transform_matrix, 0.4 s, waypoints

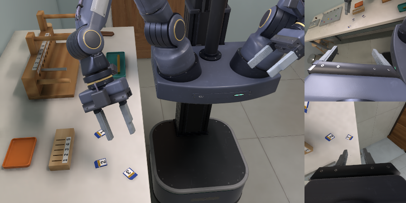R 458 -360 921, 50 30 -81, 6 92 38, 48. L 340 20 1008, 26 -76 -59, -91 1 -41, 110. Camera 938 -331 1437, -75 8 -66, 9 100 1
right matrix: -0.864 0.063 0.500 0.458 0.240 0.924 0.299 -0.360 -0.443 0.378 -0.813 0.921; gripper: 0.048
left matrix: -0.315 -0.914 0.256 0.340 -0.645 0.008 -0.764 0.020 0.696 -0.406 -0.592 1.008; gripper: 0.110

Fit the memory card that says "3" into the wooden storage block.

right matrix: -0.803 -0.403 0.439 0.480 -0.277 0.905 0.324 -0.352 -0.528 0.138 -0.838 0.877; gripper: 0.038
left matrix: -0.316 -0.914 0.256 0.340 -0.644 0.009 -0.765 0.020 0.697 -0.407 -0.591 1.008
